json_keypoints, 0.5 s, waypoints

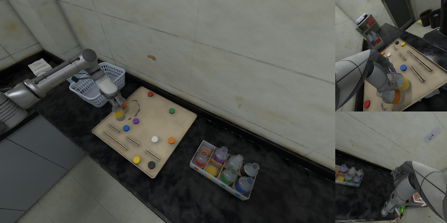R 631 -150 1206, 0 0 -100, 100 0 0, 104, tips 9 -10 133, 25 112 135, 7 113 135, -11 113 131. L 500 640 887, 0 0 -100, -27 96 0, 31, tips 15 -26 134, 26 -72 135, 6 -74 135, -11 -44 71. Base. Camera 451 71 1470, 33 50 -80, 81 -58 -3
{"right": {"points": [631.6, -150.0, 1326.4, 569.5, -150.2, 1206.5, 693.2, -150.1, 1206.3], "thumb": [8.8, -9.9, 133.1], "index": [24.9, 112.2, 134.9], "middle": [6.5, 112.7, 135.3], "ring": [-11.4, 113.1, 131.3]}, "left": {"points": [500.2, 639.7, 1007.2, 493.3, 664.3, 887.2, 507.2, 615.4, 887.1], "thumb": [14.6, -26.2, 133.9], "index": [25.5, -72.1, 135.4], "middle": [6.3, -74.4, 134.9], "ring": [-10.6, -43.5, 71.0]}, "base": [0.0, 0.0, 0.000]}

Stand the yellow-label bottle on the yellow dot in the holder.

{"right": {"points": [631.3, -150.4, 1326.5, 569.2, -150.4, 1206.6, 692.9, -150.4, 1206.3]}, "left": {"points": [499.7, 640.2, 1007.4, 496.2, 653.0, 887.5, 503.4, 627.9, 887.4], "thumb": [15.8, -31.4, 134.0], "index": [25.5, -63.9, 135.4], "middle": [6.3, -66.1, 135.0], "ring": [-10.6, -43.4, 70.3]}, "base": [-0.1, 0.0, 0.000]}
